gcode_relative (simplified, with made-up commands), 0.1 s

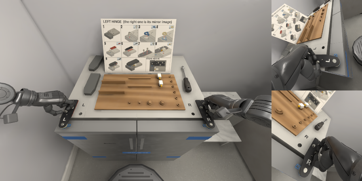R 390 -341 7, 3 0 -100, 100 7 3, 7, tips 17 31 106, 18 62 108, 7 43 71, -10 40 61, -22 40 55. L 392 335 7, 2 -3 -100, -56 83 -3, 7, tips 18 -32 106, 18 -63 108, 7 -44 68, -10 -41 60, -22 -40 54. Base. Head 0 43. Camera 126 0 466, 65 0 -76, 0 -100 0

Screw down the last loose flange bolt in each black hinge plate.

T1 G91 G1 X0.4 Y0.7 Z-0.7 A0.2 B-0.1 C7.4 S5.9
T1 M100 (ring) 0.0 -0.9 0.6
T2 G91 G1 X0.0 Y0.3 Z-0.6 A0.1 B0.0 C7.8 S7.3
T2 M100 (middle) 0.0 0.1 0.9
T2 M100 (ring) 0.0 -0.3 2.4
